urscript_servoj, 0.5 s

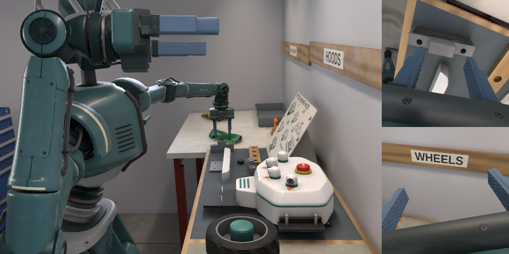R joints 41 67 34 122 -98 84 2, 374 -398 545, 97 22 -7, 23 -94 25, 110. L joints 90 80 -101 40 -81 83 57, 333 741 93, 0 0 -100, 99 13 0, 54. Torso joints 427. Base. Camera 424 -925 550, -14 96 -24, 99 13 -7
servoj([0.7152, 1.1776, 0.5998, 2.1371, -1.7119, 1.4684, 0.0329]) # right
rq_move(0) # right
servoj([1.5664, 1.4023, -1.7715, 0.6981, -1.4139, 1.4414, 0.9895]) # left
rq_move(129) # left
set_torso([0.427])
set_base([0.000, 0.000, 0.0000])

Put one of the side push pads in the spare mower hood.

servoj([1.4771, 1.4124, -1.7862, 0.7215, -1.3464, 1.3609, 0.9993]) # left
